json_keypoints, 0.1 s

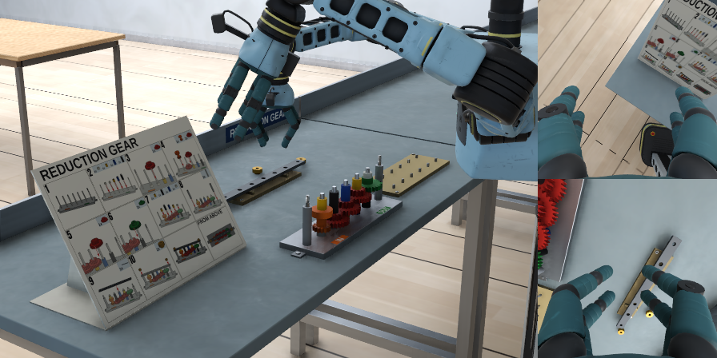R 524 -190 164, 1 1 -100, 100 1 1, 34, tips 19 -25 131, 19 25 131, -19 25 131, -19 -24 131. L 487 465 402, 47 6 -88, 13 -99 0, 112, tips 19 66 131, 19 -66 131, -19 -66 131, -19 66 131. Base. Camera 238 1658 733, 15 -93 -34, -99 -16 0
{"right": {"points": [522.3, -190.8, 284.3, 496.5, -190.4, 164.0, 550.6, -189.8, 164.6], "thumb": [18.8, -24.9, 131.0], "index": [18.6, 25.4, 131.3], "middle": [-18.6, 25.3, 131.3], "ring": [-18.6, -24.4, 130.6]}, "left": {"points": [431.3, 458.0, 507.7, 496.1, 400.1, 402.0, 478.4, 530.6, 401.7], "thumb": [18.6, 66.1, 131.0], "index": [18.6, -66.1, 131.0], "middle": [-18.6, -66.1, 131.0], "ring": [-18.6, 66.1, 131.0]}, "base": [0.0, 0.0, 0.000]}

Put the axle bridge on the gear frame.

{"right": {"points": [545.5, -246.8, 283.1, 520.0, -242.2, 162.9, 573.4, -251.5, 163.4], "thumb": [18.8, -24.8, 131.0], "index": [18.6, 26.0, 131.3], "middle": [-18.6, 25.2, 131.3], "ring": [-18.6, -24.0, 130.5]}, "left": {"points": [431.4, 457.9, 507.7, 496.3, 400.1, 401.9, 478.6, 530.6, 401.7]}, "base": [-0.2, 0.2, 0.000]}
